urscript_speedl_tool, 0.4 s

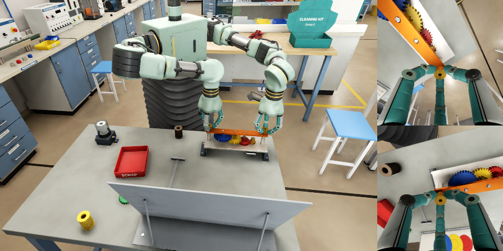R 68 549 708, -1 100 0, 64 1 -77, 19, tips 0 -17 146, 16 9 146, -15 9 146. L 291 549 676, 0 100 1, 25 0 97, 18, tips 0 17 146, 15 -9 146, -14 -8 146. Base. Camera 687, -2 61 79, 100 3 0

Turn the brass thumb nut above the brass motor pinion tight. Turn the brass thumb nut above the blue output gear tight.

speedl(in_tool([0.000, 0.001, 0.000, 0.00, -0.01, 1.97]), a=5) # right
rq_move(248) # right
set_thumb([0.000, 0.009, -0.005]) # right
set_index([-0.011, -0.007, -0.008]) # right
set_middle([0.010, -0.006, -0.007]) # right
speedl(in_tool([-0.002, 0.000, 0.001, 0.01, -0.01, 2.03]), a=5) # left
rq_move(249) # left
set_thumb([0.000, 0.000, 0.000]) # left
set_index([0.000, 0.000, 0.000]) # left
set_middle([0.000, 0.000, 0.000]) # left
set_base([0.000, 0.000, 0.000])
